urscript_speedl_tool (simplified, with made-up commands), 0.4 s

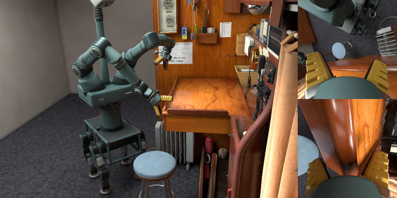R 77 607 1466, 77 62 -17, 60 -79 -13, 87. L 62 459 1903, -41 86 -30, 57 50 65, 87. Camera 1410, -2 35 94, 100 5 0

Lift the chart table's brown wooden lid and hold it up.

right: speedl(in_tool([0.001, -0.001, 0.003, 0.00, -0.02, 0.01]), a=5)
right: rq_move(118)
left: speedl(in_tool([0.000, 0.000, 0.000, 0.00, 0.00, 0.00]), a=5)
left: rq_move(1)
